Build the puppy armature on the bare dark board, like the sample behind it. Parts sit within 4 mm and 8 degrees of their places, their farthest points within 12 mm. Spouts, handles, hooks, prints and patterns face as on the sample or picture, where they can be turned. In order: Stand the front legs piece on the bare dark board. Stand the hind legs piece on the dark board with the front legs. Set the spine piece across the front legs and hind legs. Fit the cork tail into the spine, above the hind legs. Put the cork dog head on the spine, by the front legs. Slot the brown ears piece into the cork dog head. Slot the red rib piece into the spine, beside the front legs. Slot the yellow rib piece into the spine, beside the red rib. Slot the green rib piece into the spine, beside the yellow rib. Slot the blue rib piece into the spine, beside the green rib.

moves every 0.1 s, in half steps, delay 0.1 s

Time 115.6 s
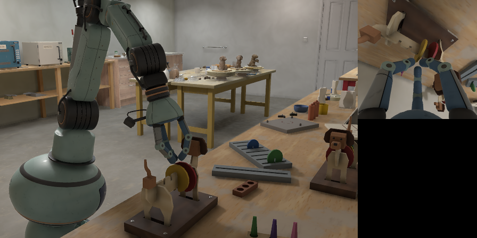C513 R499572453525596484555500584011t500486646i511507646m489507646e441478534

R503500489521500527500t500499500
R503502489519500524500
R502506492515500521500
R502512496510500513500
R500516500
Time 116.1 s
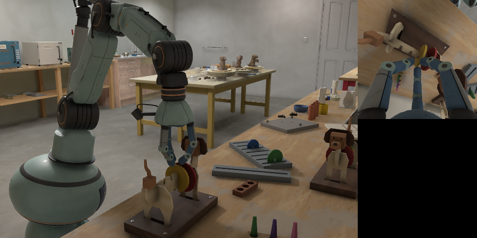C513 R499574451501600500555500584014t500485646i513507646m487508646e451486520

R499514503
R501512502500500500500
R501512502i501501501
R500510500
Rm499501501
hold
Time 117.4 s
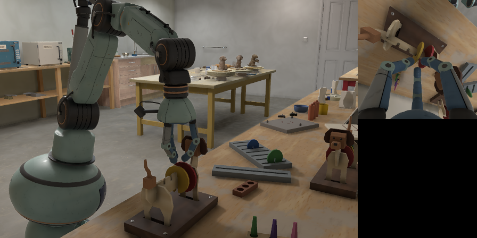C513 R501570453503600499553499585018t500483646i514509647m485509647e450485522

R542432545488486484500i501500499
R552436553487484482500
R558456561486482480500
R564478567485480479500
R568500569486480480500
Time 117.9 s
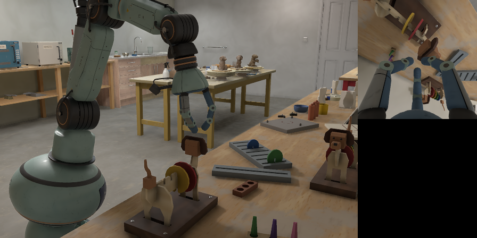C513 R515555467521597488541502591020t500482646i516509646m484509647e443478536

R570518573487480482500
R572530572488480484500
R571532570489480485500
R571534570492478486500
R571534570494478490500
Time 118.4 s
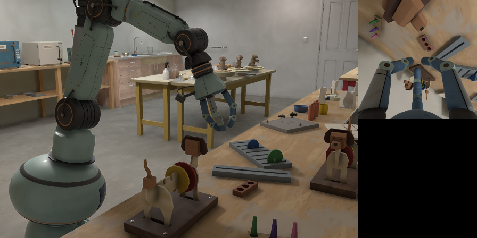C513 R535561487538591483524509597020t500482646i516509646m484509647e441477543

R572536572495478491500
R571534570496480493500
R572534572499478494500
R572534569501478495500
R571534567502478496500
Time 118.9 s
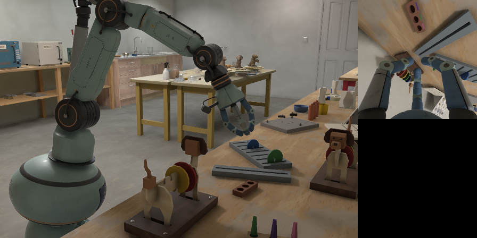C513 R554570507546588488504511599020t500482646i516509646m484509647e449480544

R572534569503478498500
R572534569507476500500
R570534566510476501500
R566532561510478501500
R560528555510480501500
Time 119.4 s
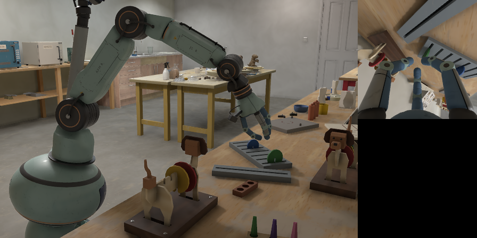C513 R574579526547588503483506598020t500482646i516509646m484509647e464488543

R547520542510484501500
R533514529507488500500
R516508516504494500500
R507504508
R503502501502498499500
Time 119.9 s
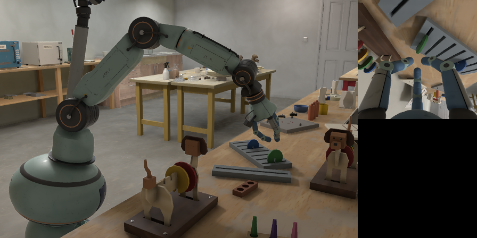C513 R583583535545588513472500596020t500482646i516509646m484509647e474497543

R502500499
hold
hold
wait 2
R500504500
R500512500
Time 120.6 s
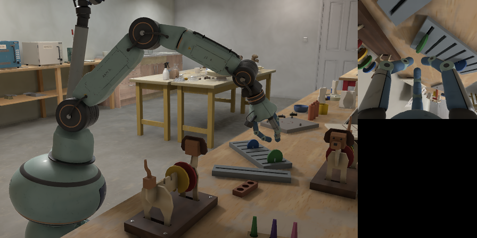C513 R583584535546588514471499596020t500482646i516509646m484509647e474497543

R500520500498500501500
R500528500
R500536500
R500538500
R500532500t500505500i496498500m505497500
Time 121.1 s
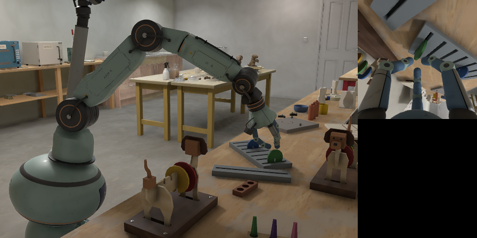C513 R583592535545588513472500596020t500482646i516509646m484509647e477499542

R500524500
R500518500t500505500i496498500m505497499
Rt500505500i496497500m505497499
Rt500499500i496497500m501499500
Rt500499500i496497500
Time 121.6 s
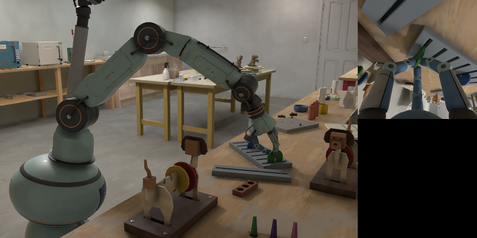C513 R583596535545588513472500596009t500487647i511507647m490506647e478501542

Ri495497499
Ri495497500
Ri495497499
R500496500t500511495i488492492m513492492
R500488500t500521488i477486481m525486482
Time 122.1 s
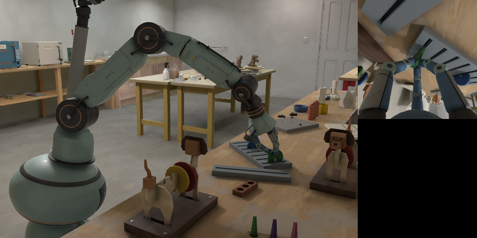C513 R583596535545588513472500596007t500485647i506505647m490506647e478501542

R496478498t500528482i471482471m531482473
R491468492499504503500t500526483
R480458482499506503500t500526483
R465452467497510502500i472482473
R451452452497514502500
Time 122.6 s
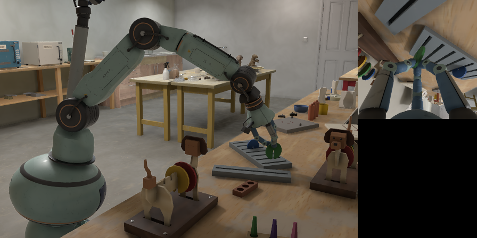C513 R580587532545589511475500597000t500488646i504504645m494504645e475497542

R443452445495518503500
R434452439495520503500
R432452438495520503500
R432452435495520503500
R433452437497520502500
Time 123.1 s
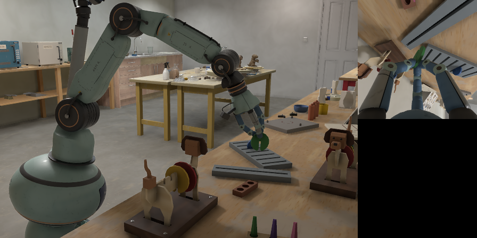C513 R563574516544590500492504600000t500488646i504504645m494504645e460486542

R433452437497520502500
R432452435497520502500
R431452433496520500500
R432452435497520499500
R435452436498520501500
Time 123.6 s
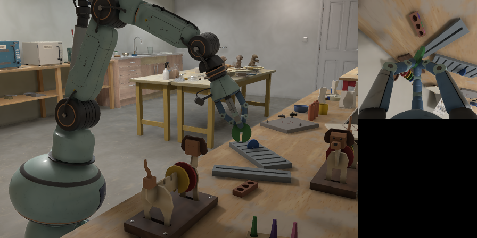C513 R545561498543589489510507599000t500488646i504504645m494504645e445478544

R435452436500518500500
R432452435499518498500
R432452435499520498500
R433456437500520500500
R432464435500520500500
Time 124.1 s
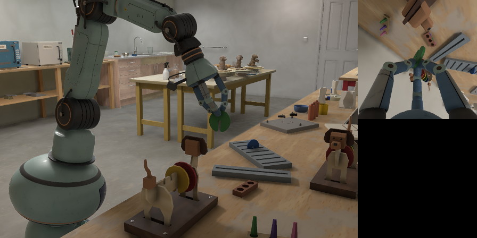C513 R527547480542589482528507596000t500488646i504504645m494504645e435475547

R431478433502518499500
R432500435503518498500
R435524436502518496500
R440546440501518497500
R443560445502516499500
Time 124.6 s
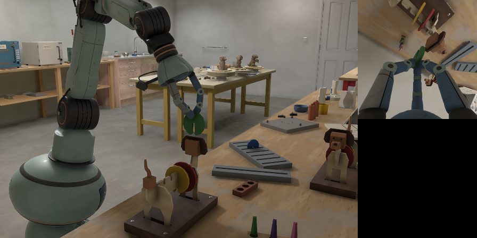C513 R507549460541588476545503589000t500488646i504504645m494504645e433474546

R448562449502514499500
R453558455502512499500
R464544465502510499500
R474532476502508499500
R486518487
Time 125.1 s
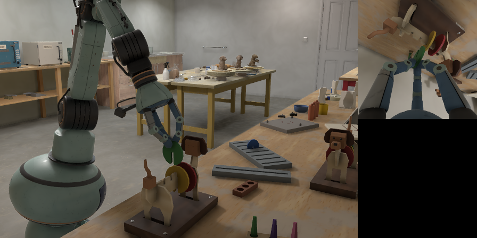C513 R496562449540588474554500584000t500488646i504504645m494504645e435475539

R494506494500502500500
hold
hold
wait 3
R500502500
hold
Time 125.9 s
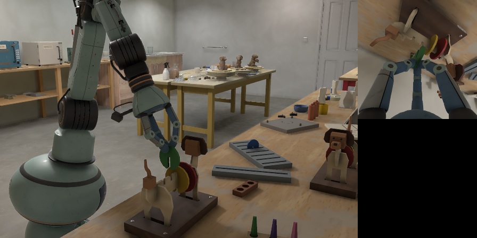C513 R495563448539588474555500583000t500488646i504504645m494504645e436476538

R501506502498498501500
R501508502497496502500
R501514502
R501520502498498501500
R501528502
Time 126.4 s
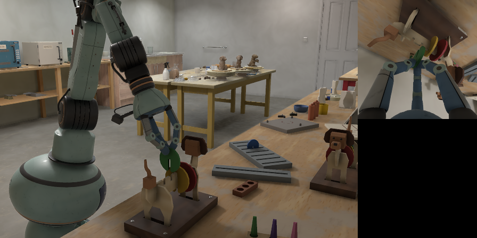C513 R495566448539588473553502584000t500488646i504504645m494504645e436476538

R501532502
R500534500498500501500
R498536501
R501532502
R501530502
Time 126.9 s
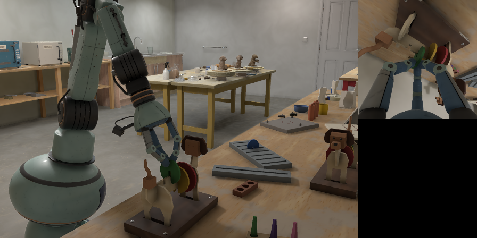C513 R495573448539588472553503585000t500488646i503504645m494504645e438476536

R501526502
R500522500
R501518502501498502500
R501514502
hold
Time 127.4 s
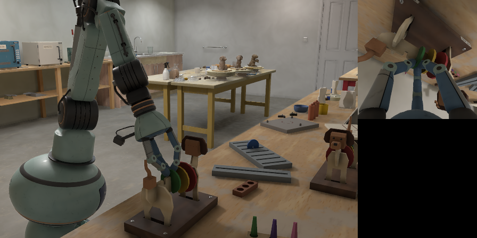C513 R495579449538588472553504585000t500488646i503504645m494504645e439477533

Rt500525484
hold
R501512502
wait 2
R500506500t500513493i485490488m516491489
R500500500500500500500t500501500i499500500m501500500
Rt500498500i502501500m498501500
R501500502t500496500i503501500m497501500
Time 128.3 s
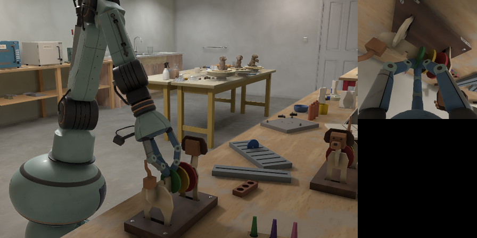C513 R495579449539588472553504585004t500487646i505506646m492505646e439477534

R501496502t500494500i508504500m495502500
R501490502t500493500i508503500m495503500
R501476502t500497500i507503500m495503501
R503464505t500501500
R509450516500498500500i503500501m498501501
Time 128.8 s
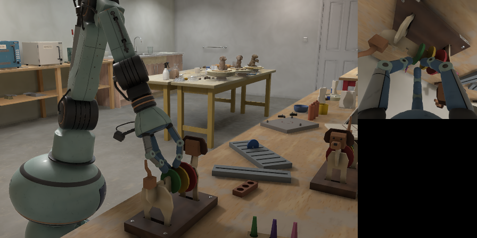C513 R496574449539588472553504585019t500481646i514509646m486508646e438476536

R518440527500494500500
R527434542499490503500
R535434556499490503500
R541442566501488502500
R547452572500486500500
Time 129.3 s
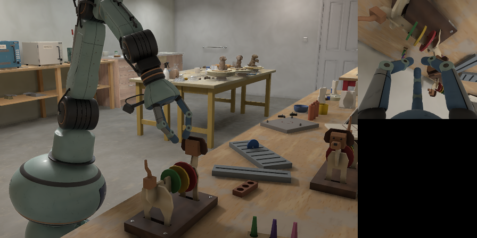C513 R502558460539588474547506588019t500482646i516509647m485509646e433474545

R549474576500484500500
R552494581501484502500
R554510585501482502500
R554522585501482502500
R554528585503484501500
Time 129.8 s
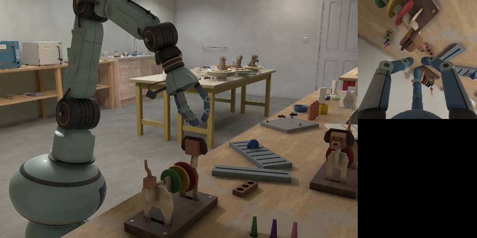C513 R516555483541589480533506594019t500482646i516509647m485509646e429473552

R554528585502484499500
R555530586502482499500
R555530586503482501500
R554530585503482501500
R554530585502482499500
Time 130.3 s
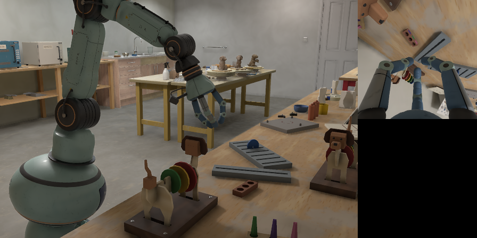C513 R531563507543590487518506598019t500482646i516509647m485509646e431474551

R553528583502484499500
R554528585502482499500
R554528585502482499500
R551530584502482499500
R554530585503482498500
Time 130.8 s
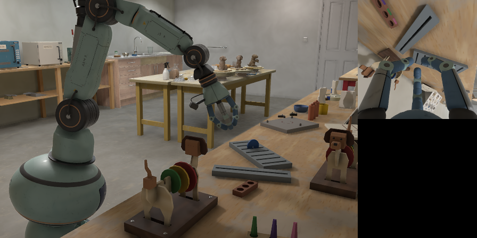C513 R545571530544590495502505600019t500482646i516509647m485509646e439476550

R555528586503482498500
R555528586503482498500
R554528585503484498500
R554530585503484498500
R554528582503482498500
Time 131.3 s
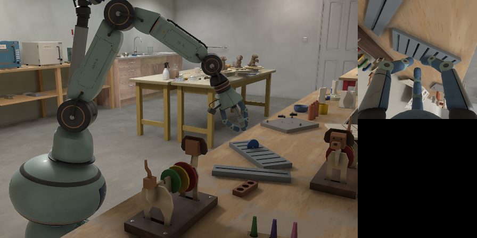C513 R561580557545589504484503599019t500482646i516509647m485509646e455483553

R550526578503482498500
R544524567502486496500
R534520554502488496500
R524512537503492498500
R514506520502496499500
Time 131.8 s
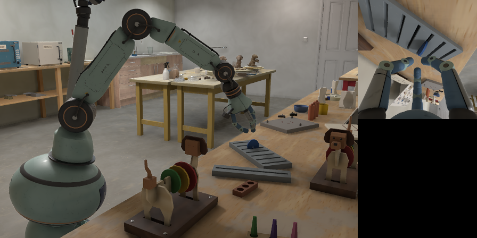C513 R571586574545588512472501596019t500482646i516509647m485509646e466490557

R505504509
hold
hold
hold
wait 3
R500504500
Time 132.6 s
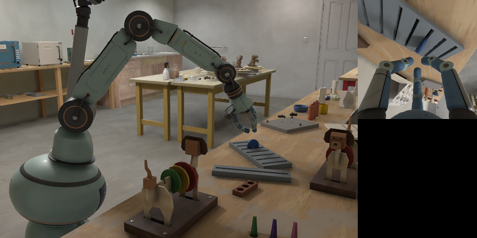C513 R572586575546588512472501596019t500482646i516509647m485509646e466490557

R500512500503500501500
R500520500
R502528499
R500536500
R500536500501500502500
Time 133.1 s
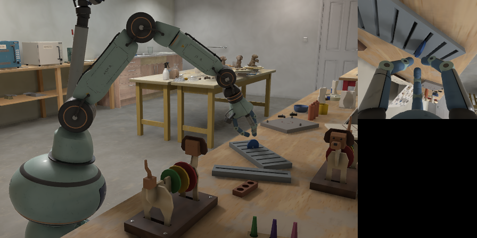C513 R572591575545588513472500596019t500482646i516509647m485509646e468492557

R500532500t500504501i495497500m504497500
R500524500
R500516500t500505500i495497500m504497500
R500508500t500506500i495497500m505498500
Rt500501500i495497500m502499500
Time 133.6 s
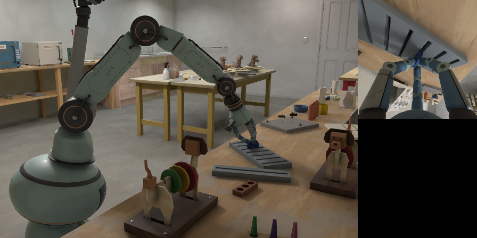C513 R572598575545588514472499596010t500486647i511506647m489506647e471494557

Rt500505497i493496496m507496496
Rt500516491i482488486m518488487
Rt500525484i473483476m527483477
R500498500t500527482i474482475m526483476
R500496500t500527482i474482476m525483477
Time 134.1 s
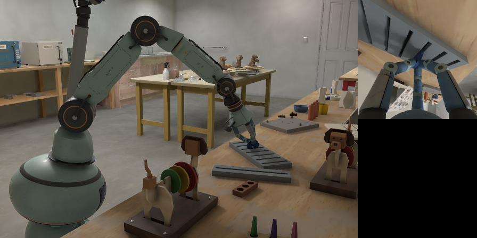C513 R572598575545588514472499596001t500489646i505505645m494505644e472494557

R500488500t500526483i473483475m527483476
R498478497
R490466487500502500500
R483460475500506500500
R472458456498510501500
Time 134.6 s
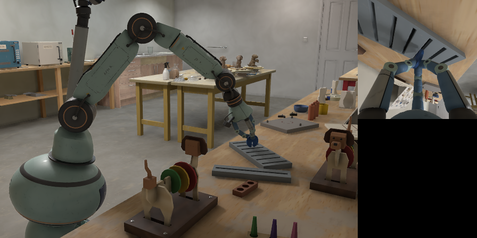C513 R571593573545588513473499596001t500489646i505505645m495505644e469492557

R461458437499512503500
R454458425499514503500
R449460421498516504500
R447460417497516502500
R448460414498516501500
